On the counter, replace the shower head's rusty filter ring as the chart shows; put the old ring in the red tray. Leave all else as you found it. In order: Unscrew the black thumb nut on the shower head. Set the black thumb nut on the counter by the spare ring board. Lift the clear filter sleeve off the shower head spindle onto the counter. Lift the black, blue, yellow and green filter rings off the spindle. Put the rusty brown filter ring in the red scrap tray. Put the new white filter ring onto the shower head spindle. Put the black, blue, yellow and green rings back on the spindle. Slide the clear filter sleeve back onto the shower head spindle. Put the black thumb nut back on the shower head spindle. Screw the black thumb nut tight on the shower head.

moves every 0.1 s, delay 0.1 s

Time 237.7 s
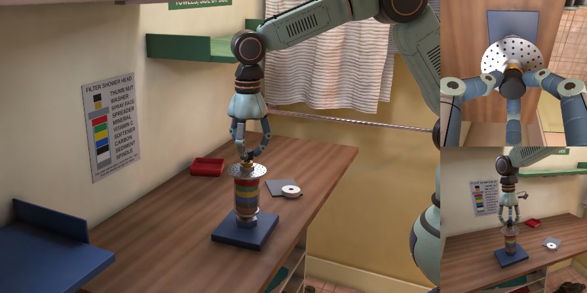C519 R515590506500600500575500434025t500479646i517510646m483510645e597505513

R500500500500449501500
R500499500500469500500m515488491
hold
R500500500500498500500
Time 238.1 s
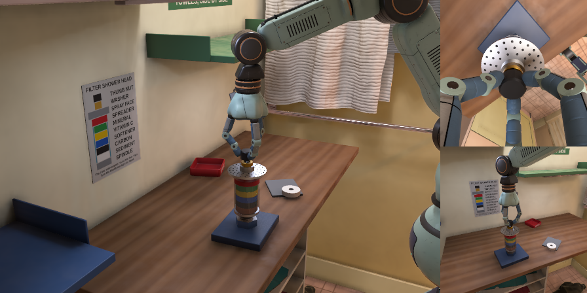C519 R515590506500600500599500487025t500479646i517510646m482510645e598504513

hold
hold
R500494500
R500488501500501500500
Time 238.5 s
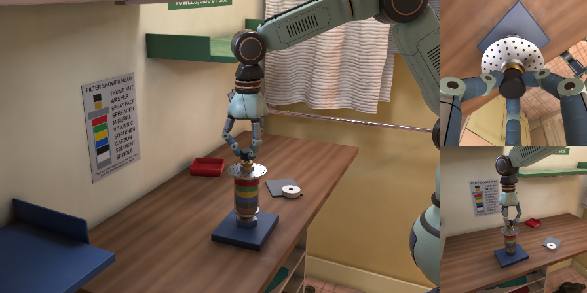C519 R515590506500600500599500488025t500479646i517510645m482510645e598504513

R502489503500503500500
R505495506500506500500
R508500511500510500500
R511502515500513500500
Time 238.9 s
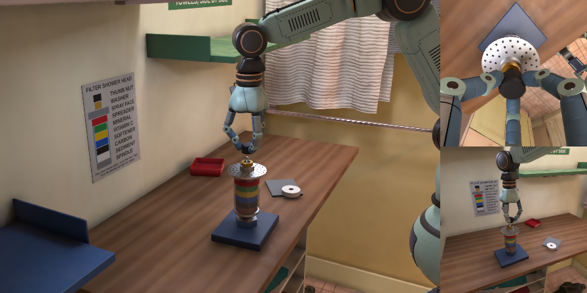C519 R516586507500600500599500483025t500479646i517510645m482510645e600503513

R512504518500516500500
R512506520500518500500
R511509521500518499500
R510511521500518499500
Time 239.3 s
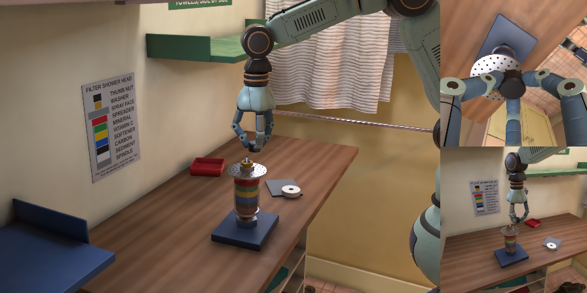C519 R521589516500600500591500458025t500479646i517510645m482510645e604501516

R508513520500519500500
R506514519501518500500
R505516518501518500500
R503518517500518500500
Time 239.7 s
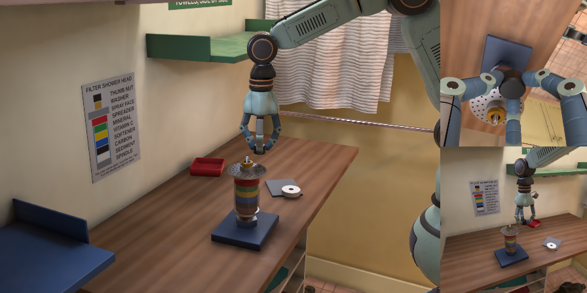C519 R524595524500600500576500435025t500479646i517510645m482510645e605501518

R502520516500518500500
R501521515500518500500i484487490m514488492
R499521514500518500500
R498522513501519500500
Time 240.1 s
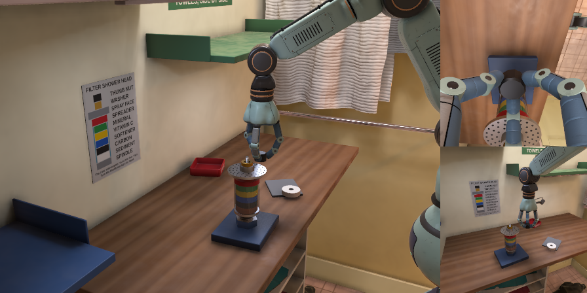C519 R525603531500600500555500417025t500479646i517510645m482510645e601503521

R498523512501519500500
R497522510500518500500
R497523510500518500500
R497523509500518500500
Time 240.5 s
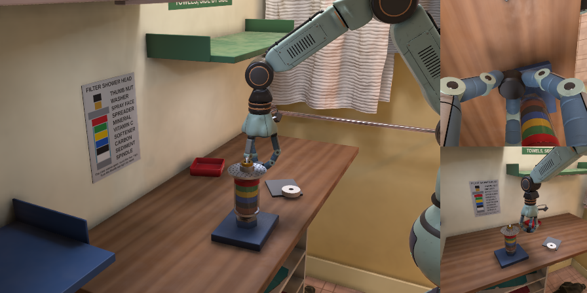C519 R524613536500600500530500405025t500479646i517509645m482509645e596507523

R497524508500518500500
R497524508501518500500
R498524508501519500500
R499524507500519500500
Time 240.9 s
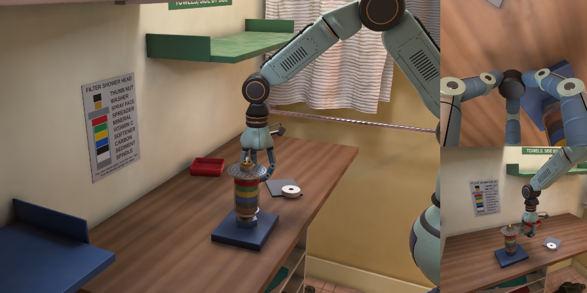C519 R522624540500600500503500400025t500479646i517509645m482509645e591511526

R500524506500518500500
R501524506500517500500
R502521505500515501500
R502517503500513501500
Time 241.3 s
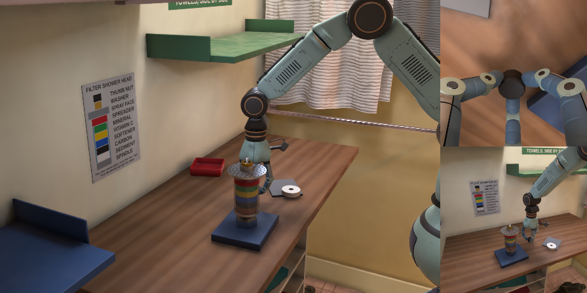C519 R522634542500600500476500403025t500479646i517509645m482509645e586516528

R502514501501509500500
R501512501501505500500
R500511500
R500510500
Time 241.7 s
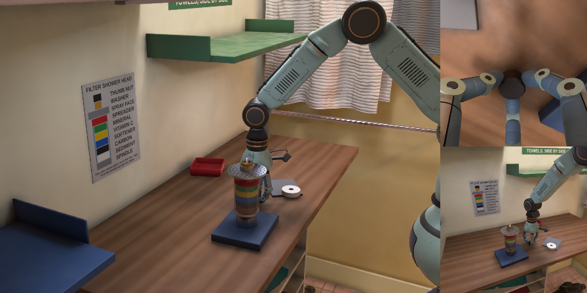C519 R523640543500600500465500406025t500479646i517509645m482509645e584518529

R500506500
Ri485486490m514488492
hold
hold
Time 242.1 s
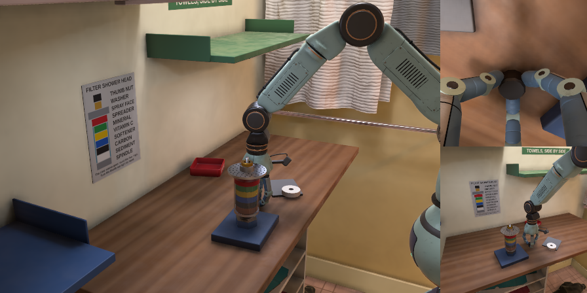C519 R523642543499600501465500406025t500478646i517509645m482509645e583518529

Rt500508497i492493496m507494497
Rt500501500i499500500m501500500
Rt500498500i502501500m498501500
Rt500496500i503502500m496502500
Rt500489500i511506500m491505500
R500500500t500476500i522513501m480512501
Rt500469500i529517501m472517501
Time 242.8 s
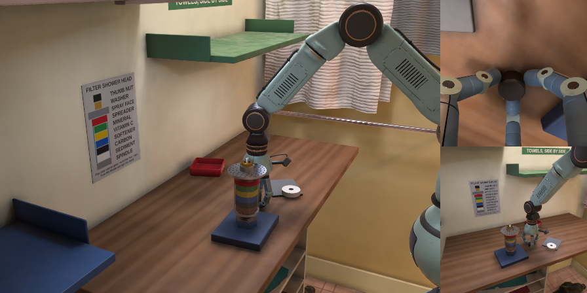C519 R523642543500600501465500406042t500469646i524514646m475513646e583519529

Rt500465500i532519500m468519500
Rt500465500i533519500m467520500
Ri523513499
hold
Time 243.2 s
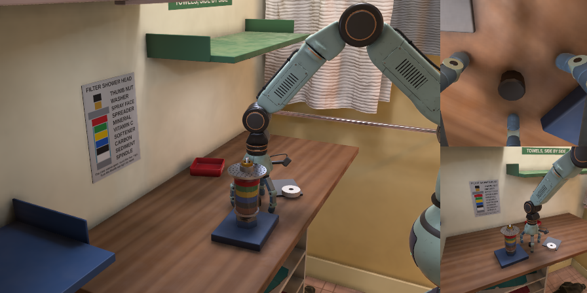C519 R523642543500600500465500406134t500424647i564537648m436537648e583519529

hold
hold
hold
hold
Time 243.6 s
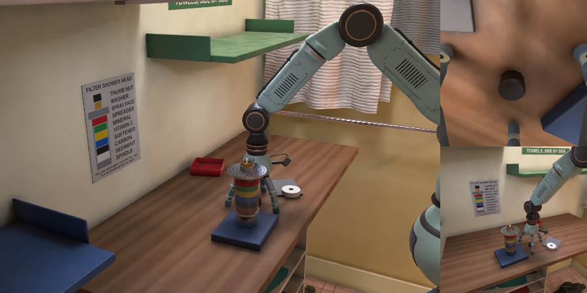C519 R523642543500600500465500406142t500418647i570541647m429541647e583519529

hold
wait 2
R500498500
R500495500
R500491500
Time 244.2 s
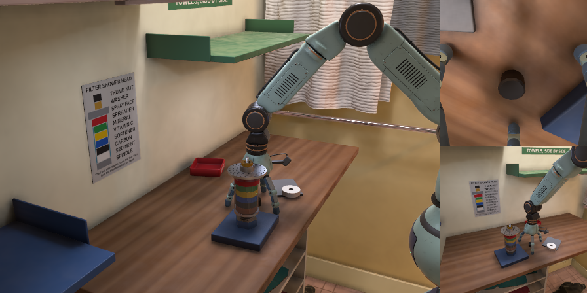C519 R523641543500600501465500406142t500418647i570541647m429541647e584518529

R500487500
R500483499499501500500
R500479499499503500500
R501475497500505500500
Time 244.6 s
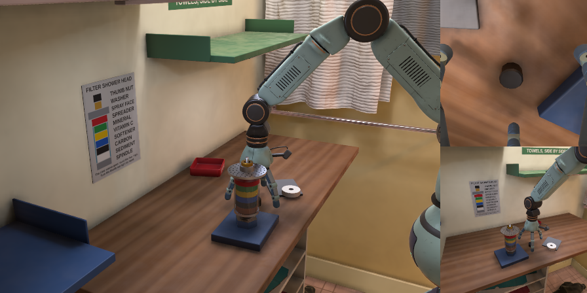C519 R523634543499600500463500407142t500418647i570541647m429541647e587515528

R501473493500506500500
R502472490500507499500
R503473488500508499500
R503474486500508500500
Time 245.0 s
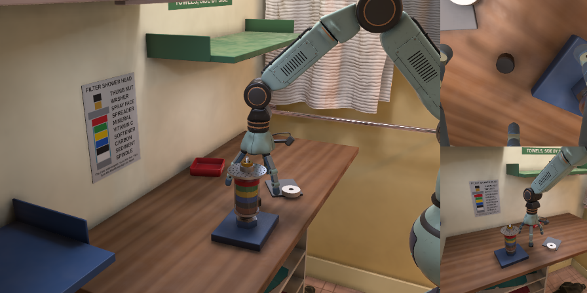C519 R524622539500600500453500412142t500418647i570541647m429541647e593509525

R504474484500508500500
R505476483500508500500
R505477481500509499500
R504478480500508499500
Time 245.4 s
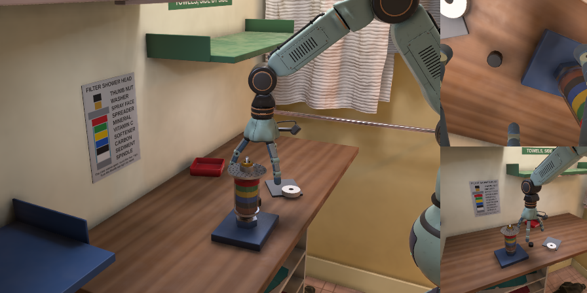C519 R526612533499600501444500417142t500418647i570541647m429541647e598505522

R503479478499508500500
R502480477499508500500
R499481477500508500500
R495482477500508500500
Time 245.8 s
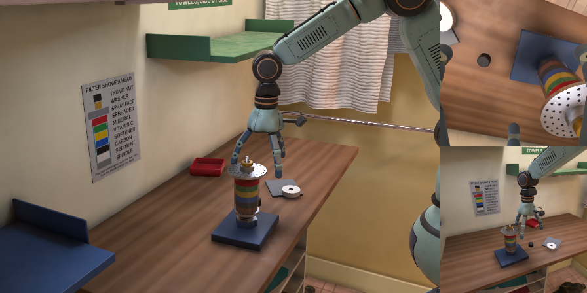C519 R527603523499600500434500425142t500418647i570541647m429541647e604501519

R492483478500508499500
R489483480500508499500
R486482481499508500500
R484483482499508500500
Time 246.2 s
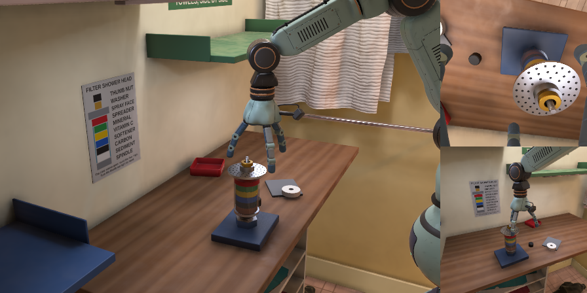C519 R522594513500600500424500435142t500418647i570541647m429541647e603501515

R485485485500507500500
R487487488500505500500
R489490491500504500500
R491492494500504500500
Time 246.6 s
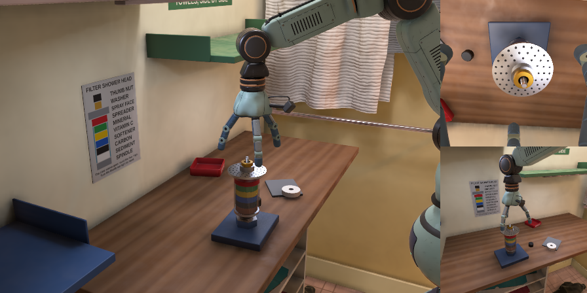C519 R517589507500600500419500442142t500418647i570541647m429541647e600503513

R493494496
R496497497499502500500
hold
R500500500500500501500
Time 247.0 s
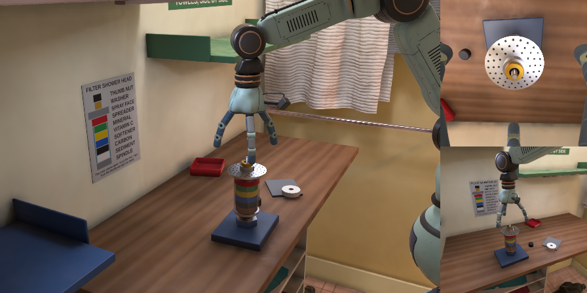C519 R515587506500600500417500445142t500418647i570541647m429541647e598504513

hold
hold
R499508500t500512500i490494500m510494500
R499518499500500499500
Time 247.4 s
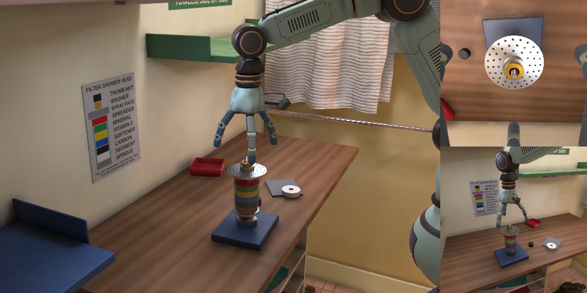C519 R515588506499600500417500444141t500421647i568539647m432539647e598504513

R499529499t500511499i491495499m508495499
R500536500t500507499i491495499m508495499
R500537501t500506500i490494500m509495500
R500532500t500505500i489494500m510494500
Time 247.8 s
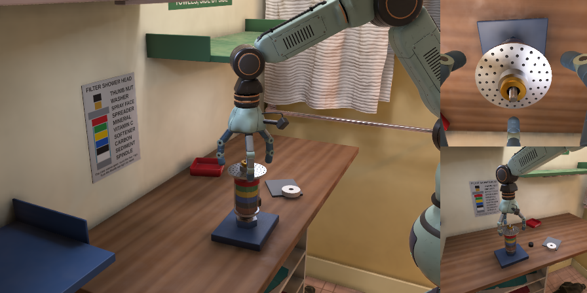C519 R514602506500600500417500444112t500435646i554531646m445532647e594507513

R500523500t500506500i489494500m510494500
R501515500t500507500i489494500m510494500
R501510500t500508500i490494500m510494500
R500509500t500508500i496497500m504498500
